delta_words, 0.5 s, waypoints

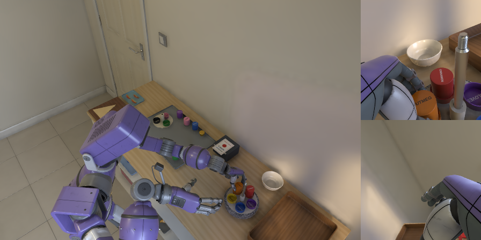R 71 808 488, 66 49 57, 67 -4 -74, 96, tips 15 -12 123, 21 106 124, 4 106 125, -13 107 122. L 285 1245 781, 20 93 -32, -84 -1 -55, 36, tips 15 -18 125, 23 -69 125, 6 -68 125, -10 -43 55. Base. Camera 1324, -1 69 72, 100 2 0

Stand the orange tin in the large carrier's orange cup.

R right 0 L right 33 up 1 near 3 cw 23 close 15t501486497i499506499m500507498r500500500 B500500500
